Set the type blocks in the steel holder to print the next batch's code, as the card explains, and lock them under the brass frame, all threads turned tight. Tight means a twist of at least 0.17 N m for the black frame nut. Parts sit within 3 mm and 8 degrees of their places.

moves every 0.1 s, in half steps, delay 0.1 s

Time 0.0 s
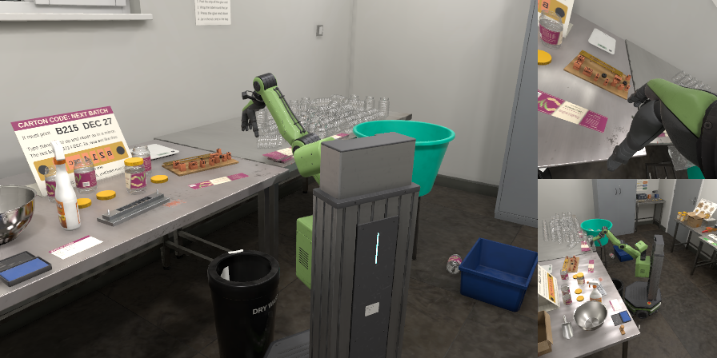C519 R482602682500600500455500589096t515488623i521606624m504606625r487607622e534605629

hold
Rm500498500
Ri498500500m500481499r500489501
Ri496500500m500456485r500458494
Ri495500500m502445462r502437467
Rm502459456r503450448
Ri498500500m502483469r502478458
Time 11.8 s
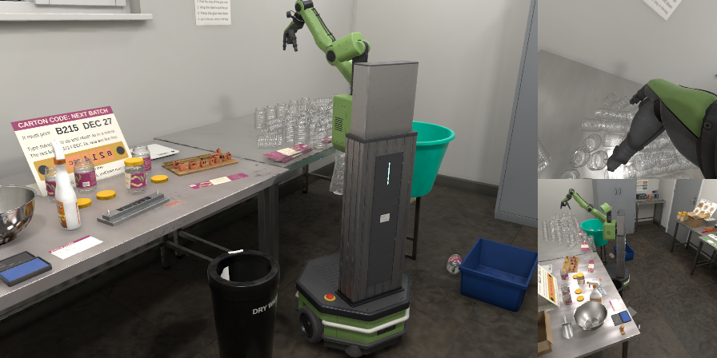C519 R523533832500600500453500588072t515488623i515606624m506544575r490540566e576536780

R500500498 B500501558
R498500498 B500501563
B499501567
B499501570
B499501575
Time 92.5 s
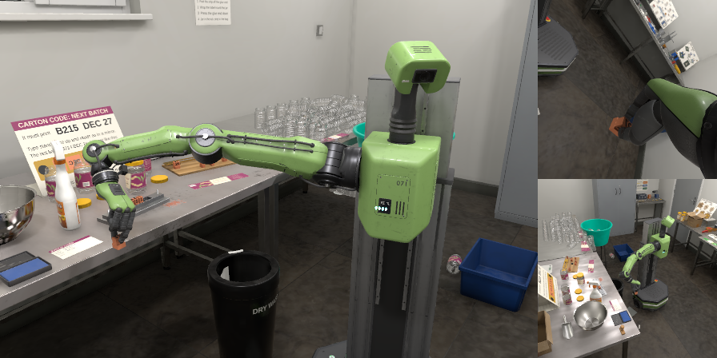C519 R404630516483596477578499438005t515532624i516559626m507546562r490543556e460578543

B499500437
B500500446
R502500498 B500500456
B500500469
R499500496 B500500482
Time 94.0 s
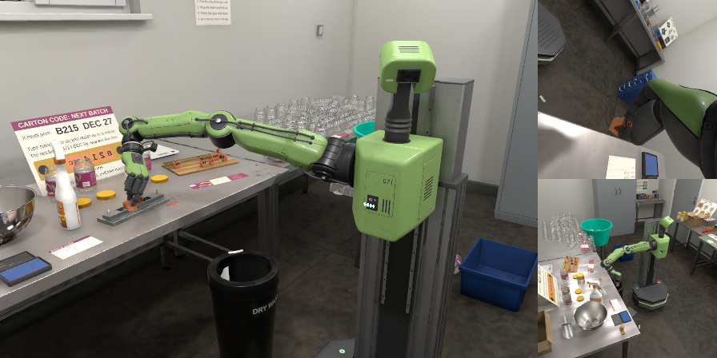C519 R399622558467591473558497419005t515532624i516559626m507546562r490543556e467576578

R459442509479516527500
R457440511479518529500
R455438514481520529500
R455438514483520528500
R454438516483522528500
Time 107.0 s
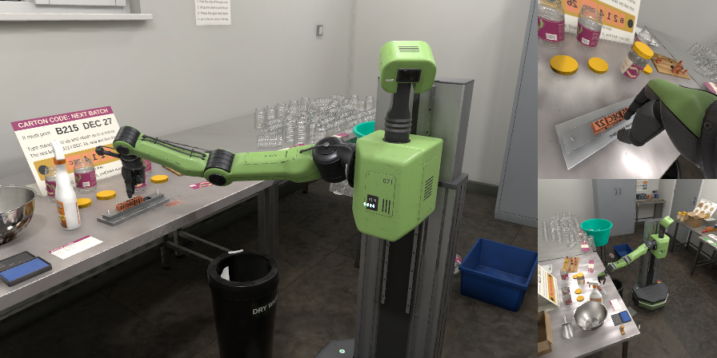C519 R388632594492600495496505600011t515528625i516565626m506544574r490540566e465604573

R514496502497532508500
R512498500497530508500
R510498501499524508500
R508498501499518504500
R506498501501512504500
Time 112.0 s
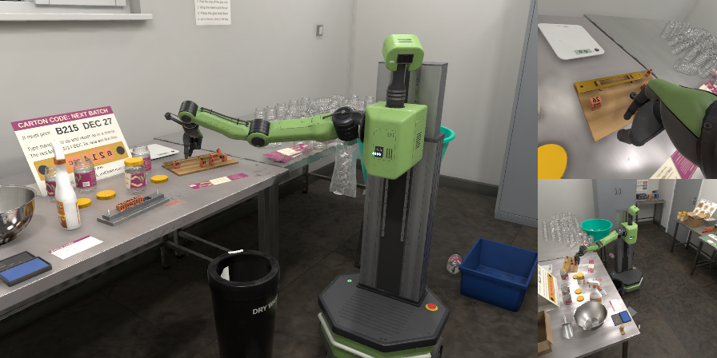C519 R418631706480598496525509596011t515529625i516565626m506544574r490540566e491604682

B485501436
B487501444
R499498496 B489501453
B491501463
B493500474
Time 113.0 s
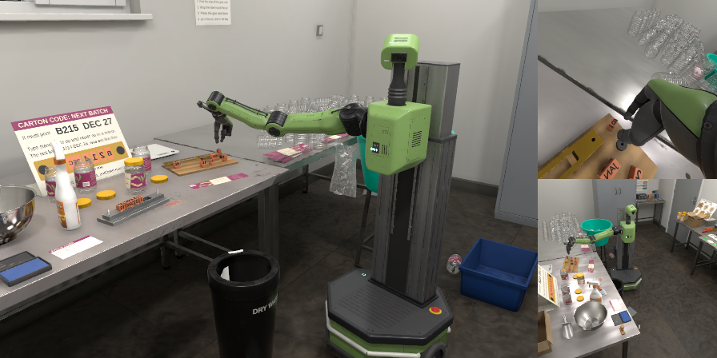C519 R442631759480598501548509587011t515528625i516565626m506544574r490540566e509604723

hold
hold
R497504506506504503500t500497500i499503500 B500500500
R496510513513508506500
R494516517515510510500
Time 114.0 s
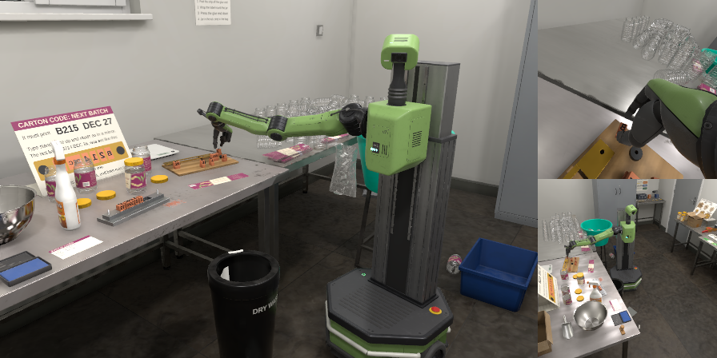C519 R440639764474595516555501584015t515526625i515568626m506544574r490540566e510609723

R500520500500500498500e499506496
R500514500
R500506500
hold
hold
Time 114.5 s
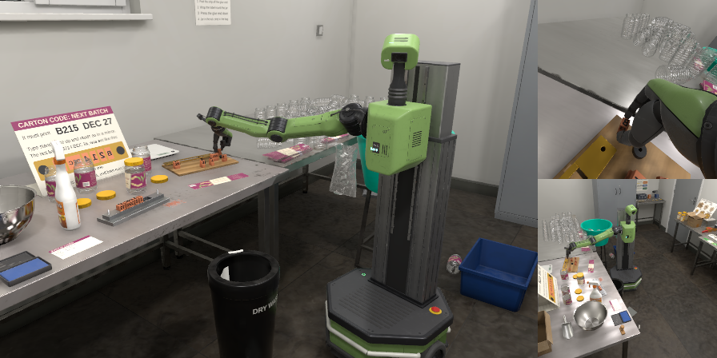C519 R440643764475595516555500584015t515526625i515568626m506544574r490540566e510610722

hold
hold
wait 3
R502498498
hold
hold
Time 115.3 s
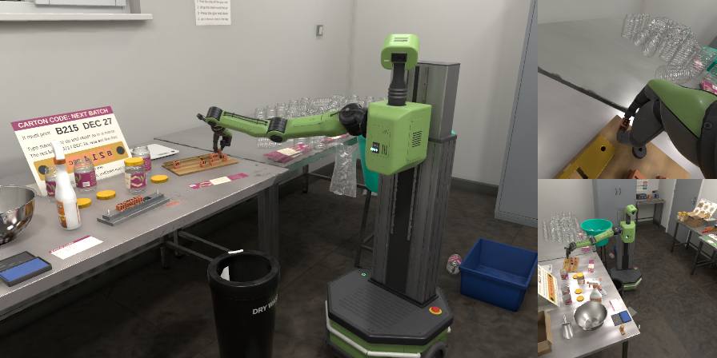C519 R440643764475595516555500584015t515526625i515568626m506544574r490540566e510610722

R500500500
Rt500507500i500493500
hold
Rt500506500i501492500
Rt500505500i501492500
Rt500503499i501495499
Rt501508497i502491496m500500499r500500499
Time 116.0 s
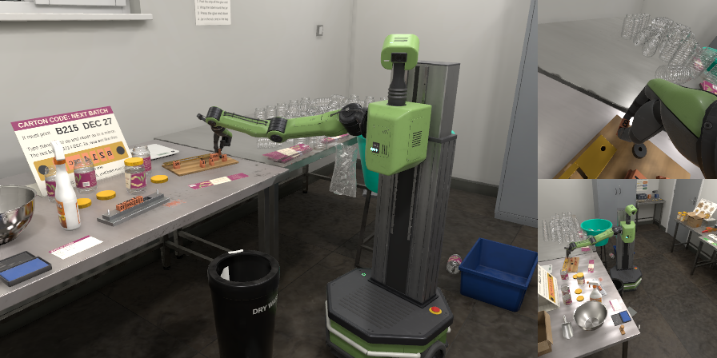C519 R440643764475595516555500584006t515531625i516561627m506544574r490540566e510610722

Rt501514495i502487494m500500497r500500497
Rt502516495i502485495
R502492500i502486495m500500497r500500497
R502476500500500502500m500500497r500500497
R499458496501498504500m500500497
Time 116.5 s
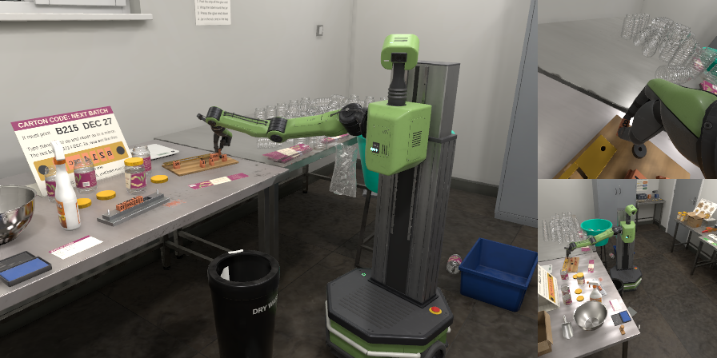C519 R440642764475595516555500584004t515532624i516559626m506544571r490541563e510610723

R498446488501496506500m500500497r500500497
R492448469498488502500
R484464440492478497500m500500497r500501497
R476482420489470495500
R471492415491466495500
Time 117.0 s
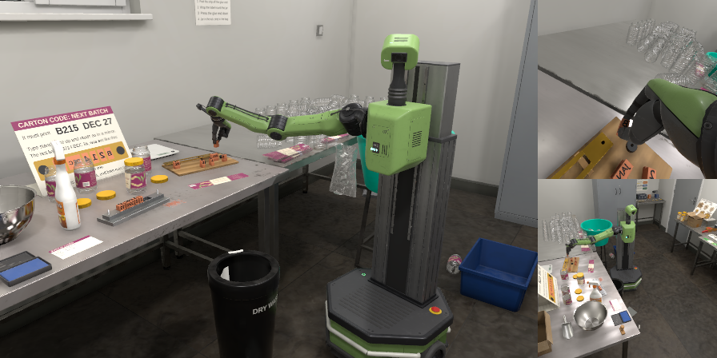C519 R438631757472595512547503588004t515532624i516559626m506544567r490541558e510608723

R471498417493464495500m500500497r500501499
R474498419495462495500
R476498418498462496500
R477500416498464496500
R479502412496464497500
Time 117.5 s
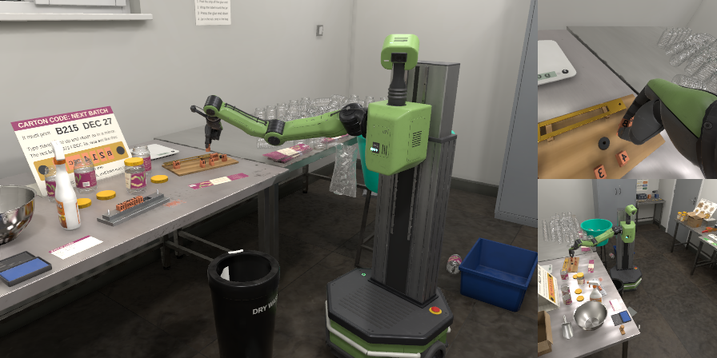C519 R431630734475597498516506599004t515532624i516559626m506544563r490542557e507612715

R478500410496464497500
R479500412496462499500
R479500414496462499500
R479500418498464500500
R478498420501464504500
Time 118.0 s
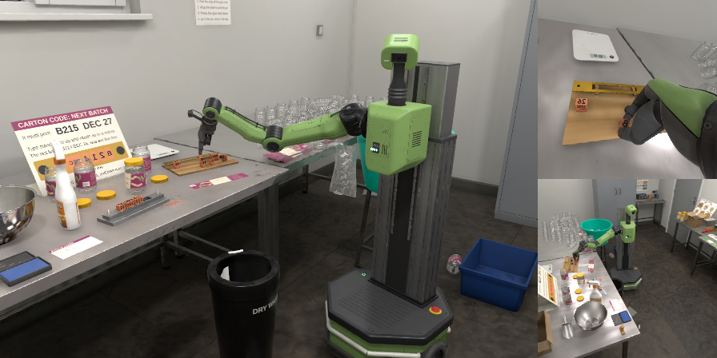C519 R426630710481597487482509598004t515532624i516559626m506544563r490542557e505616705

R478498420501464506500
R478498418501464506500
R477498416501464506500
R475500416501464508500
R475500414501464508500
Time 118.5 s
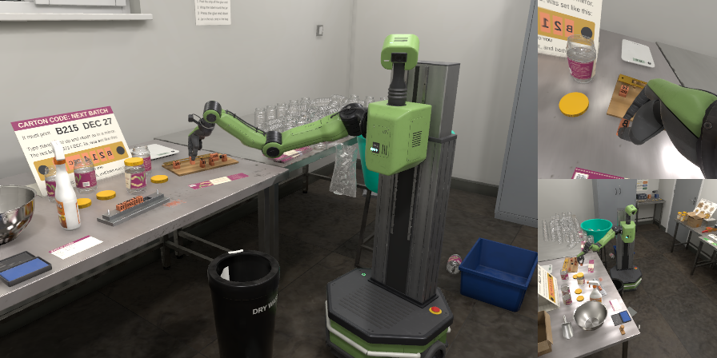C519 R421630688482597481450507586004t515532624i516559626m506544563r490542557e504620695

R477500414501464508500
R478498422501468508500
R482498436501474508500
R486498449499482506500
R489498461499486504500
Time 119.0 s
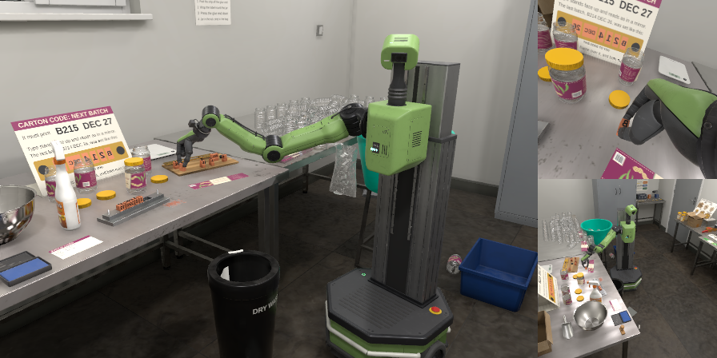C519 R415630668482596477426502567004t515532624i516559626m506544563r490542557e503621685

R493498475500490502500t503515495m500501500r500501499
hold
R500500498
hold
hold
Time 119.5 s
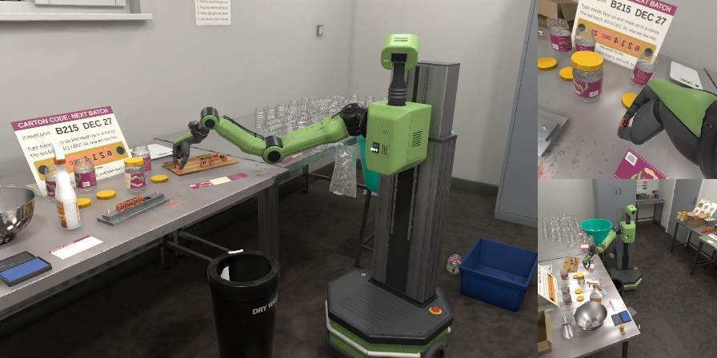C519 R414630662482595475421501561004t516533624i516559626m506545563r490543556e503621682

hold
B501500500
B509500505
B524500513
B539501523
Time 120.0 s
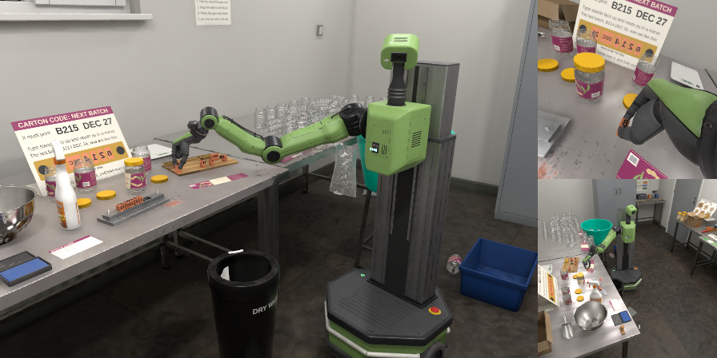C519 R412629659482595475420501561004t516533624i516559626m506545563r490543556e502621680

R497506492 B548501529
R499502494 B550501529
B544501524
B531501518
R502498504 B515500508
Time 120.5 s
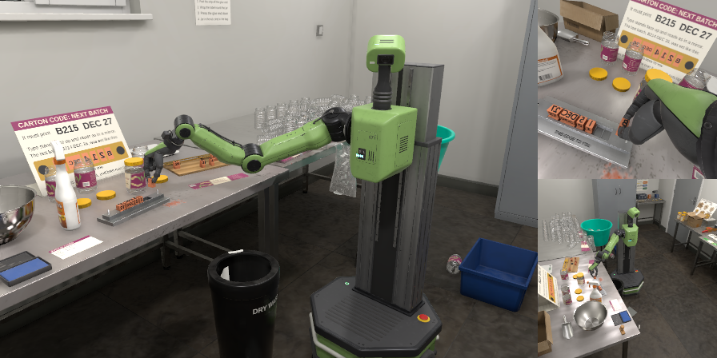C519 R396631622485595473415501553004t516533624i516559626m506545563r490543556e484621653

hold
R503494506
hold
hold
hold
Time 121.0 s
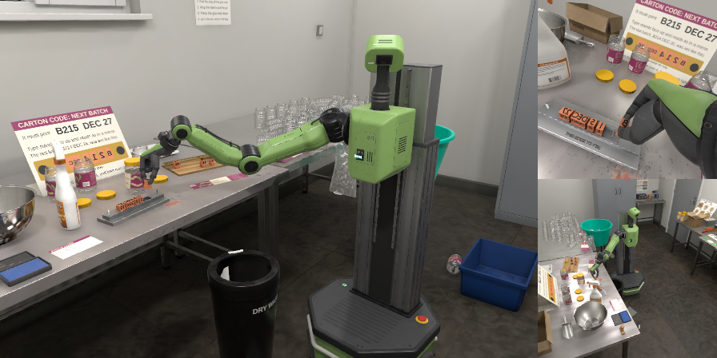C519 R395630619485595473415501552004t516533624i516559626m506545563r490543556e481621649

hold
hold
hold
R499510496500500502500
R499520494501498506500
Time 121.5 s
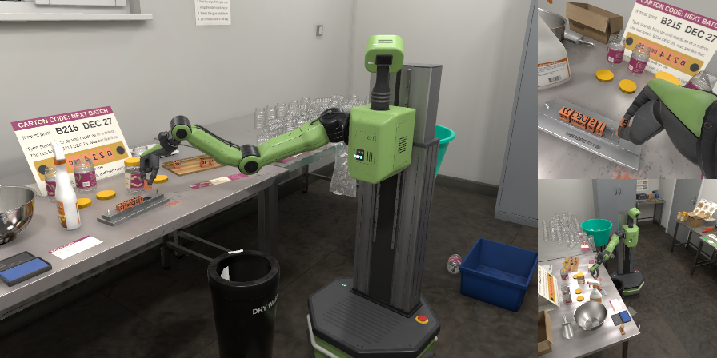C519 R395630619484595473415501552004t516533624i516559626m506545563r490543556e481621649

R499524496
R498522498
R500516500500500500500
R500514500
R500510500
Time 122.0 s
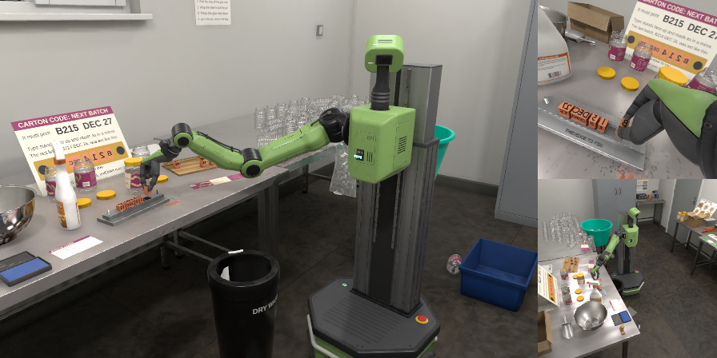C519 R394636619482595474414498552004t516533624i516559626m506545563r490543556e483625650

R500510500
hold
R502502500500500500500
Rt501514496
hold
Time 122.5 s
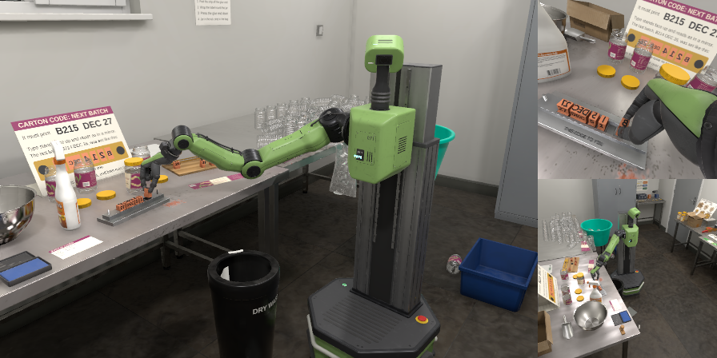C519 R394638619482595474414498552004t516533624i516559626m506545563r490543556e483626650

hold
R500504500
R498510500
R498516500
R500516500502500498500
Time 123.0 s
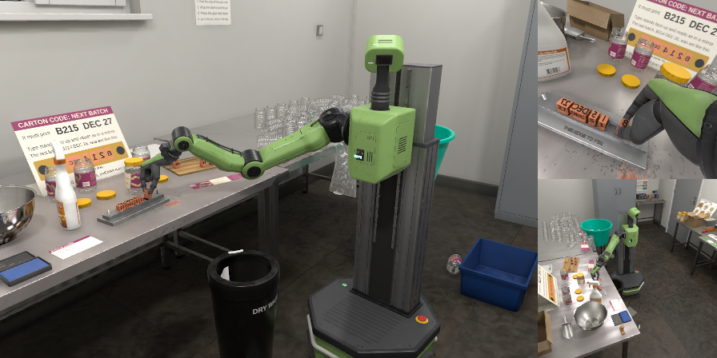C519 R394639619482595474415498552005t516532624i516559626m506545563r490543556e483626650

R502514500
R500510498500500500500
hold
hold
hold
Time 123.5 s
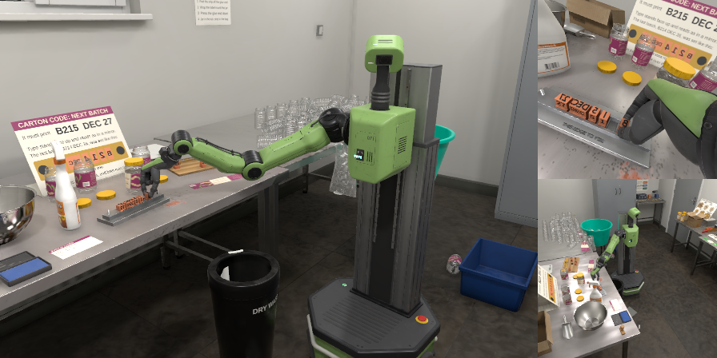C519 R394642618483595474414499552005t516532624i516559626m506545563r490543556e484627650

Rt500508498i501493498
Rt501500500i500499500
Rt500499500i500501500
Rt500497500i500502500
Rt500497500i500504500
Rt500497500
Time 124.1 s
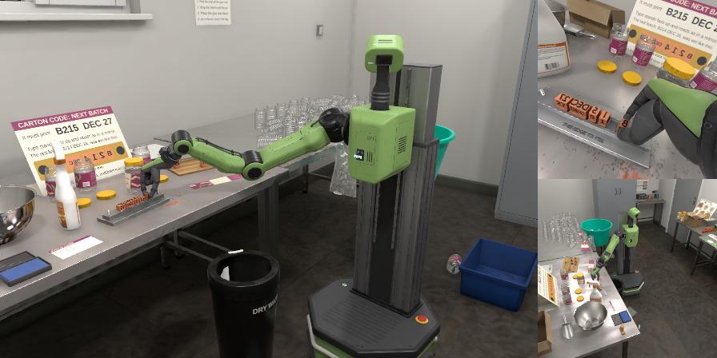C519 R394642618483595474414499552008t516530625i516561626m506545563r490543556e484627650

Rt500499500i499504500m500500502r500499502
Rm500498506r500499505
Rt499500500m500499504r500499505
Rm500499507r500499505
R502490500r500499505
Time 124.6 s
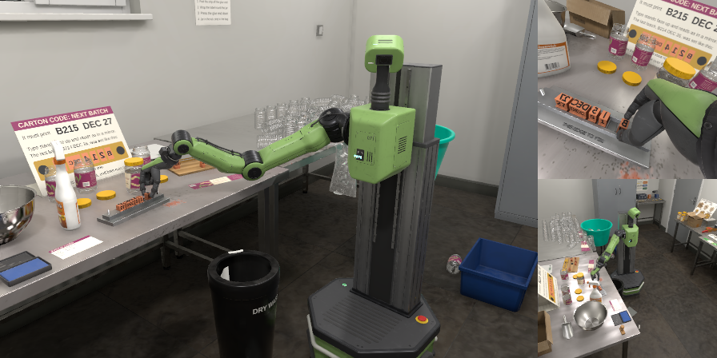C519 R394642618483595474414499552012t516528625i515566626m507544567r490542560e484627650

R502474500m500500505r500499504
R500464500r500499503
R500466502498500500500m500500502
R500476500
hold
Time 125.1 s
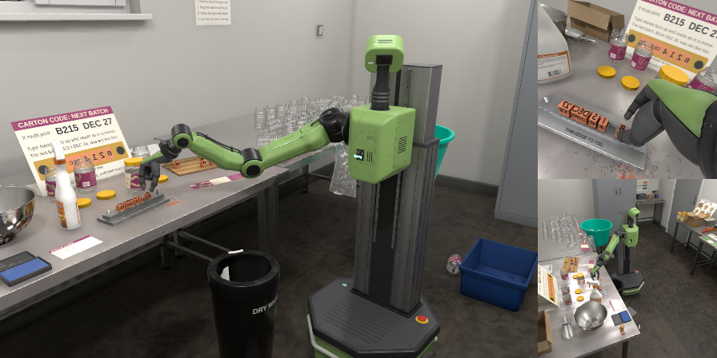C519 R394636619483595474414499552012t515528625i515566626m507544573r490540566e483624650

R500498500
hold
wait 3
R500494500e500496502
R500482500e500484502
R502468500e500470502
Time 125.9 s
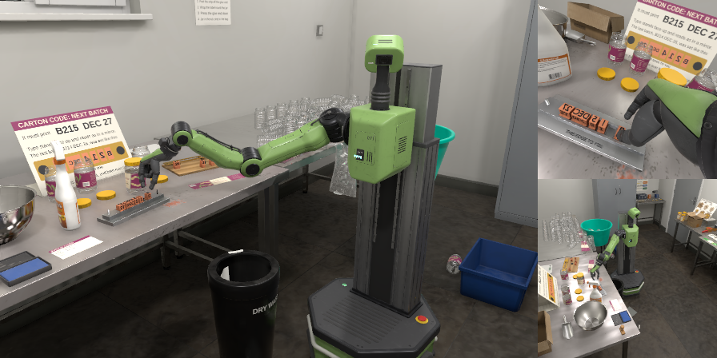C519 R394634619483595473414499552012t515528625i515566626m507543574r490540566e482623649

R502458500e500460500
R500450500e498454500
R500450500e498454500
R500452500e500456500
R500456500e500458500
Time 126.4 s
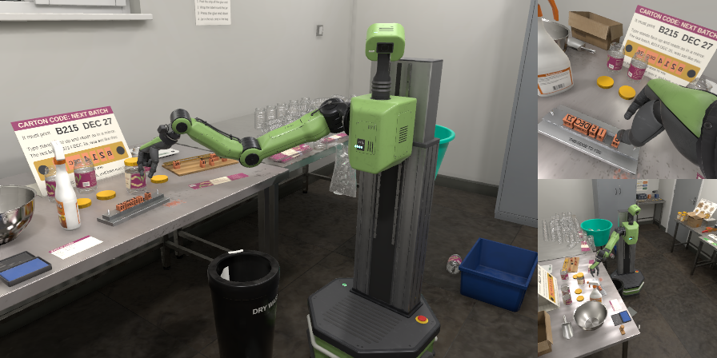C519 R394623619483595473414499552012t515528625i515566626m507543574r490540566e482613649

R500462500e500462500
R500464498e500464500
R500462498e500462500
R500458498e500460500
R500458500e500460502
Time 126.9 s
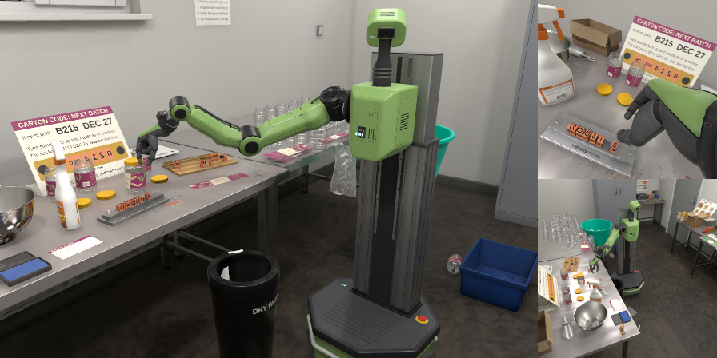C519 R394612619483595473414499552012t515528625i515566626m507543574r490540566e482602649

R500460500e500460502
R500460500e500460502
R500460500e500460502
R502458500e500460500
R502458500e500460500
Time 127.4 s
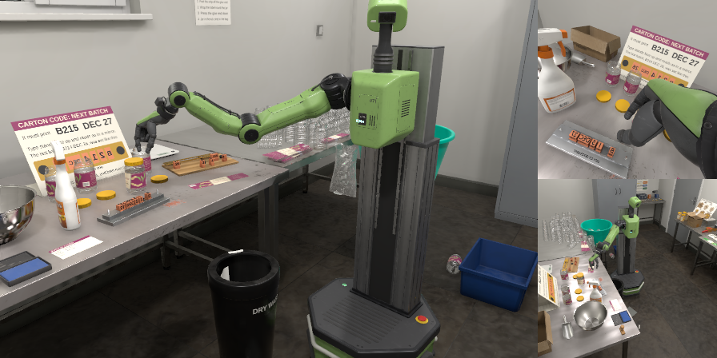C519 R394601619483595473414499552012t515528625i515566626m507543574r490540566e482591649

R500464500e502464502
R500476500e502470502
Re502486502
hold
hold
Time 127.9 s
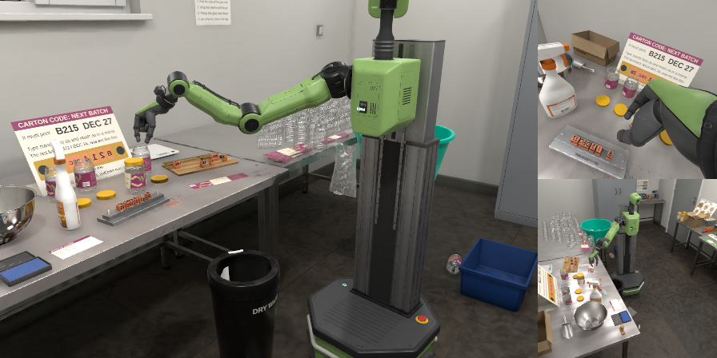C519 R394593619483595474414499552012t515528625i515566626m507543574r490540566e482583649

hold
hold
R506506513500508500500t500498500i500501500
R514516530498518498500
R520526544498526496500
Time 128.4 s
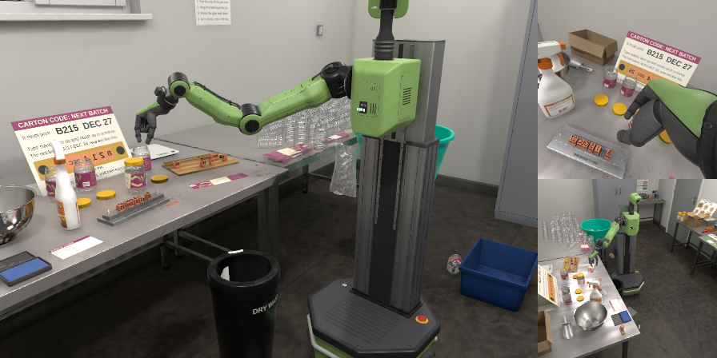C519 R395594621482595474417499555013t515527625i515567626m507543574r490540566e483584650

R523532554498530496500
R526536559498534496500
R528538561498536498500
R528538561498536498500
R528536561500536500500
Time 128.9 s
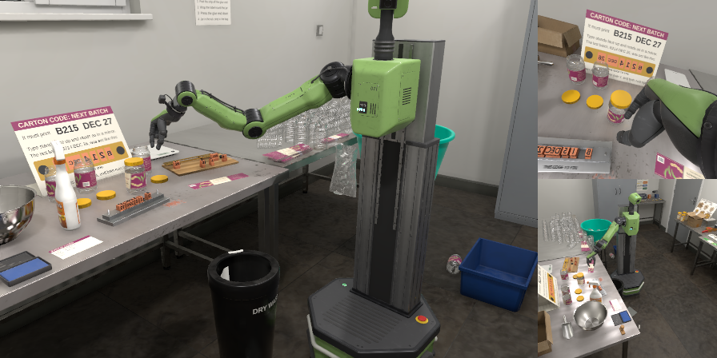C519 R401604635477595478437503577014t515526625i515567626m507543574r490540566e485590661

R528536561500536500500
R530538561502536502500
R528536561502536502500
R528538561502536504500
R528536561502536504500
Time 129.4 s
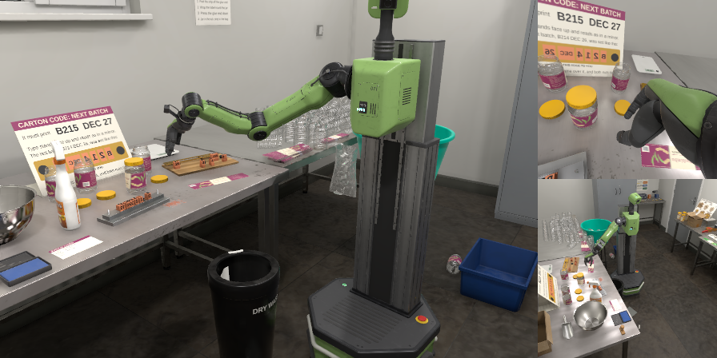C519 R408613652469594487466501594014t515526625i515567626m507543574r490540566e489595672

R530538559505536505500
R528536559505534505500
R528536559505534507500
R528536559505534507500
R527536557505532507500
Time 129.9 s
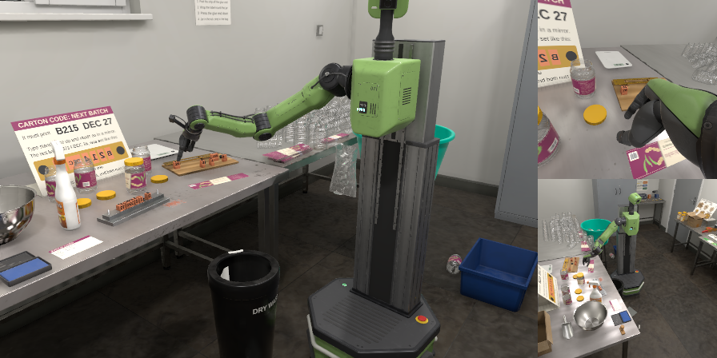C519 R415624669461592503498497600014t515526625i515567626m507543574r490540566e493598681

R522530548505526507500
R519524538505520507500
R513516527503516506500
R510510519502512502500
R505506509
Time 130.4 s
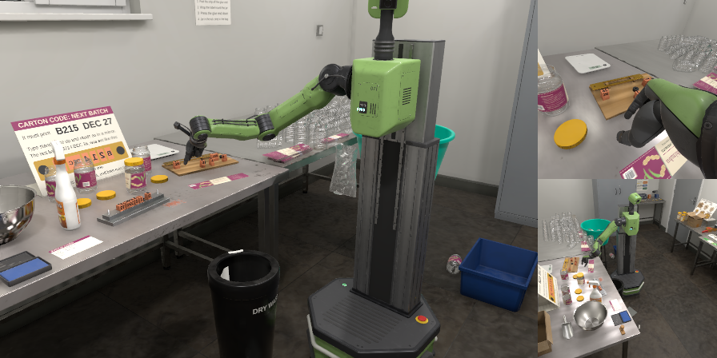C519 R419630679457589515519493598014t515526625i515567626m507543574r490540566e497599686

R502502502500502500500
hold
hold
B499500499
B491500490
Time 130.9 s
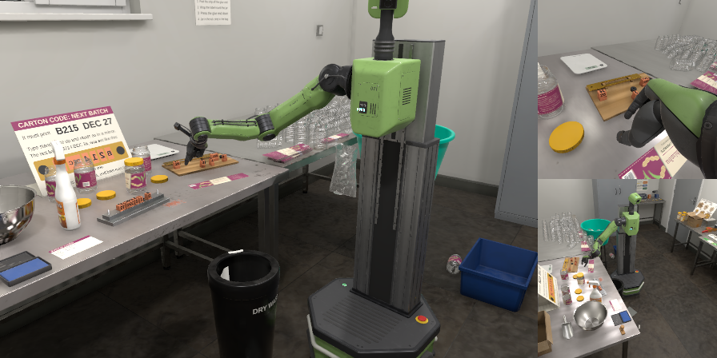C519 R420631680458589516521493597014t515526625i515567626m507543574r490540566e497599687

B476501474
R503498506 B461502456
R505496511 B452502446
B450503445
B455502451
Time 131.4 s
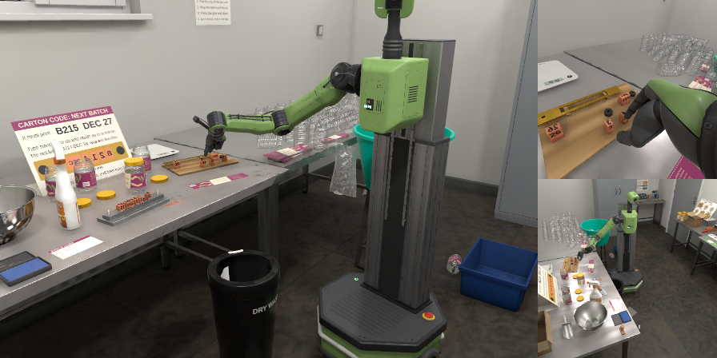C519 R439631716460589521533493594014t515526625i515567626m507543574r490540566e512599708

B468501466
B485501485
R495500493
hold
hold
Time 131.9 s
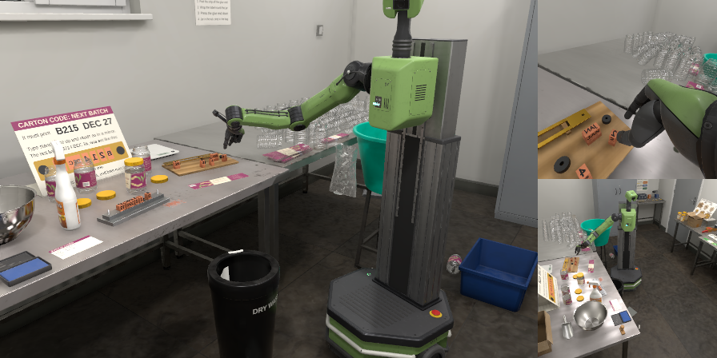C519 R453631737462589524541493591014t515526625i515567626m507543574r490540566e530599727

hold
hold
hold
hold
R502500500
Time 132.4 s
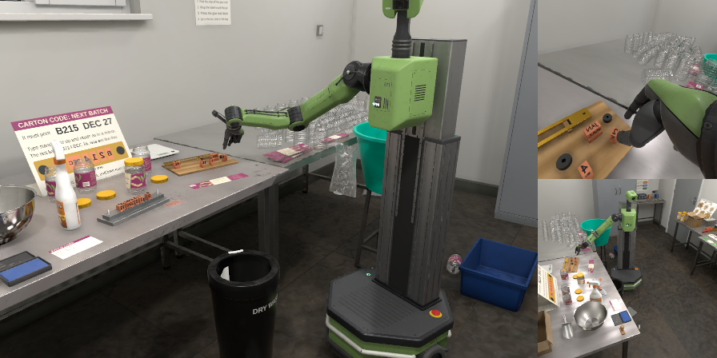C519 R453631737462589524541493591014t515526625i515567626m507543574r490540566e530599727

hold
R500500500 B500500500
R491504505498504498500
R485510512494508497500
R483518512491510495500
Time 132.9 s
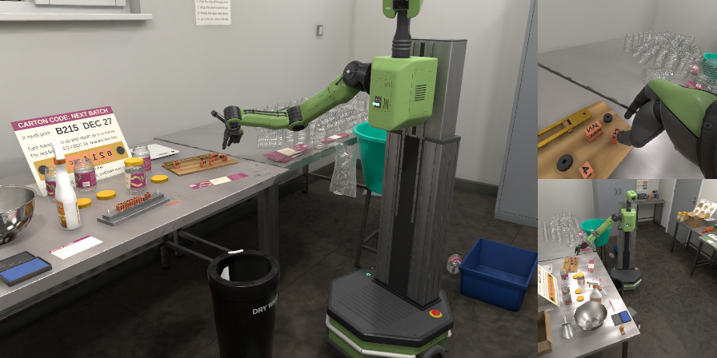C519 R452631738463590524543494590014t515526625i515567626m507543574r490540566e529599726

R485524512489510493500
R489530509492508497500
R495532505496504499500
R498530500498500500500
R500524500
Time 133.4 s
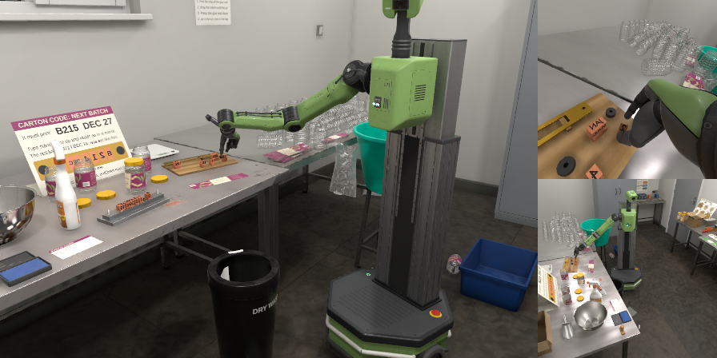C519 R449639740468593520548498587014t515526625i515567626m507543574r490540566e525598721

R502520500500500500500
R500514500
R500508500
R500502500500500500500
hold
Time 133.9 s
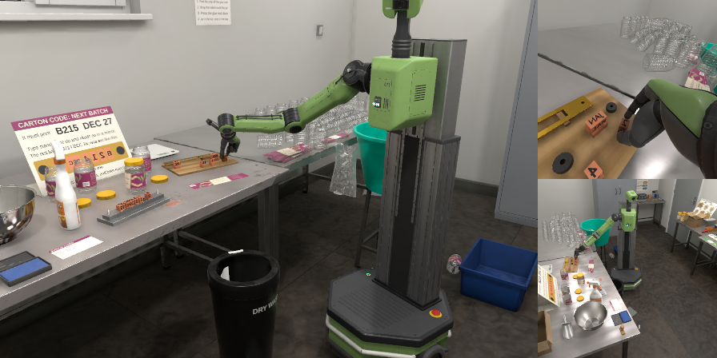C519 R449643740467593519548499588014t515526625i515567626m507543574r490540566e526600720

hold
Rt500506500i500493500
hold
Rt500506500i501492500
Rt500505500i501492500
Rt500502499i501495498
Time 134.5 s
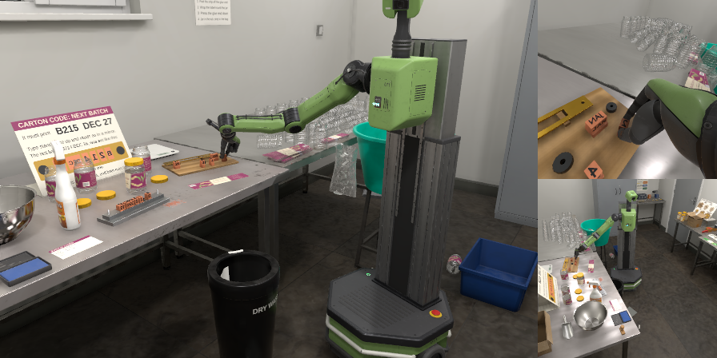C519 R449643740467593519548499588006t515531625i516561627m507543574r490540566e526600720

Rt500508497i501491496m500500499r500500499
Rt501514495i502487494m500500497r500500497
Rt502517495i502486495
R500494498t502515495m500500497r500500497
R500480498m500500497r500500497
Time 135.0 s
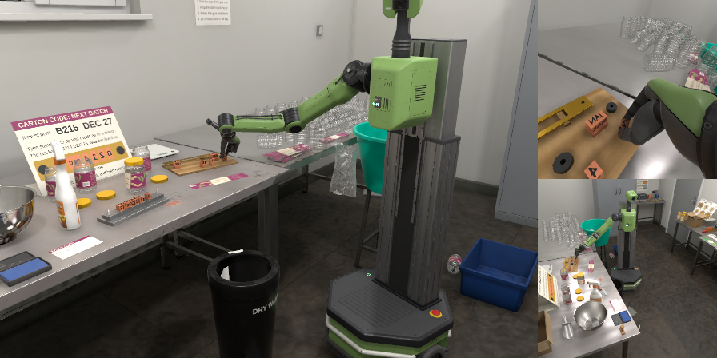C519 R449643740467593519548499588004t515532624i516559625m507544571r490540563e526600720

R500462498502500500500t502514496m500500497
R498448496502498500500m500500497r500500497
R492448485500492498500
R482460466496478497500m500500497r500501497
R474476453493470495500
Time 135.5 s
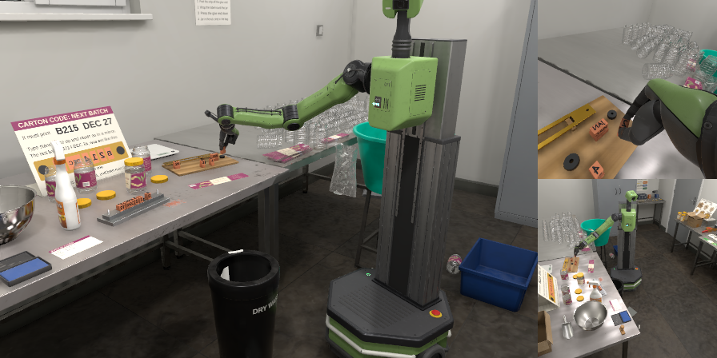C519 R448632737467593518544498590004t515532624i516559626m507544567r490540559e524597721

R471490449493466495500m500500497r500501498
R471498449494464497500
R471500447496464499500m500501498r499501499
R469500447496464499500
R469500447496464499500
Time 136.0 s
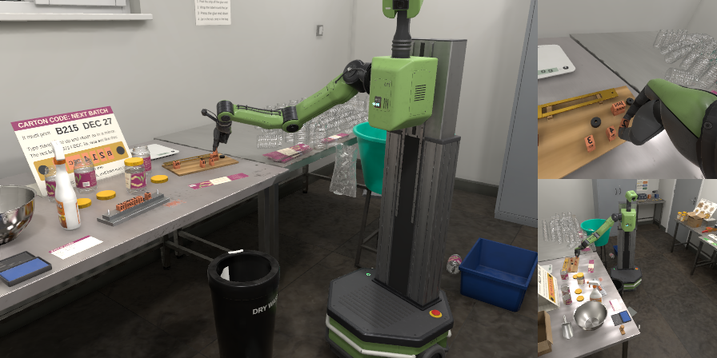C519 R441630723468595502513502599004t515532624i516559626m507545564r490542556e523598718

R469500447496464501500
R469500445498464500500
R469500445498464500500
R469498445498466502500
R469500444499466504500
